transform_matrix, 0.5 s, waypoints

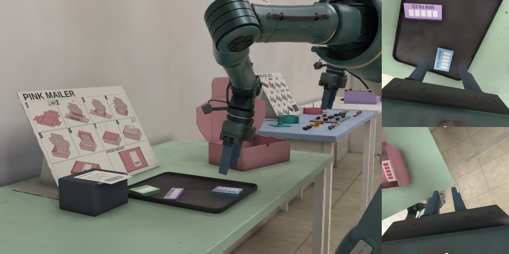R 379 -318 183, 21 0 -98, 0 -100 -1, 30. L 307 317 76, 19 8 -98, 38 -92 0, 72. Base. Camera -392 1144 326, 70 -70 -14, -70 -71 -1
right matrix: 0.977 0.000 0.214 0.379 -0.001 -1.000 0.005 -0.318 0.214 -0.005 -0.977 0.183; gripper: 0.030
left matrix: 0.904 0.383 0.191 0.307 0.374 -0.924 0.080 0.317 0.207 -0.001 -0.978 0.076; gripper: 0.072
base: 0.000 0.000 0.000

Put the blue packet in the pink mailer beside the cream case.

right matrix: 0.977 0.000 0.214 0.379 -0.001 -1.000 0.005 -0.318 0.214 -0.005 -0.977 0.182
left matrix: 0.900 0.392 0.190 0.306 0.383 -0.920 0.082 0.318 0.207 -0.001 -0.978 0.046; gripper: 0.062
